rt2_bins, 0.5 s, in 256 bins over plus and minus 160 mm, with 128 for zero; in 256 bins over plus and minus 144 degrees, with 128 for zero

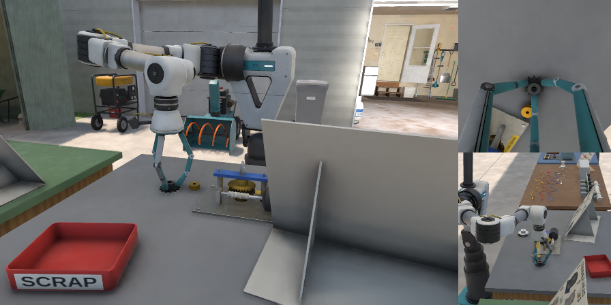R 466 -131 18, 0 0 -100, -99 -16 0, 34, tips 0 -23 199, 20 12 199, -20 11 200. Base. Camera 1068 274 340, -89 -34 -31, -37 93 3

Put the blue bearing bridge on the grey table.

0 125 157 180 128 128 128 174 128 120 128 136 133 128 120 133 128 128 128 128
